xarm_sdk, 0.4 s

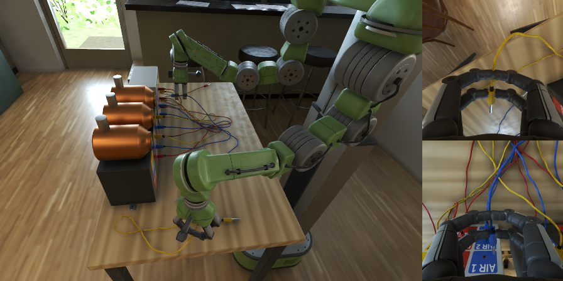R 515 -291 142, 3 0 -100, -2 100 0, 0, tips 19 -6 129, 18 3 129, -18 11 129, -18 -12 129. L 487 336 94, -2 -3 -100, 87 -49 0, 0, tips 18 6 130, 18 -5 130, -18 -13 128, -18 10 128. Base. Camera 519 620 672, -14 -74 -66, -99 13 6
right.set_servo_cartesian([514.7, -291.2, 142.4, 179.9, 1.8, -178.8])
right.set_gripper_position(0)
right.move_thumb(18.6, -6.2, 128.8)
right.move_index(18.4, 3.0, 128.8)
right.move_middle(-18.4, 10.7, 128.7)
right.move_ring(-18.4, -11.8, 128.6)
left.set_servo_cartesian([486.6, 336.1, 93.7, -179.8, 2.0, 61.0])
left.set_gripper_position(0)
left.move_thumb(18.2, 5.6, 129.6)
left.move_index(18.4, -5.1, 129.8)
left.move_middle(-18.4, -12.6, 128.3)
left.move_ring(-18.4, 10.0, 128.5)
base.move(0.0, 0.0, 0.0)

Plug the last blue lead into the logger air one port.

right.set_servo_cartesian([536.9, -314.2, 126.4, 180.4, 1.9, -179.9])
right.set_gripper_position(3)
right.move_thumb(18.5, 12.5, 113.3)
right.move_index(18.4, -25.4, 103.6)
right.move_middle(-18.4, -18.6, 105.4)
right.move_ring(-18.4, 17.3, 106.2)
left.set_servo_cartesian([486.8, 335.8, 93.7, -179.8, 2.0, 61.0])
left.move_thumb(18.2, -13.4, 113.3)
left.move_index(18.4, 24.9, 103.5)
left.move_middle(-18.4, 16.2, 107.1)
left.move_ring(-18.4, -19.0, 105.4)
base.move(-0.1, 0.0, 0.0)
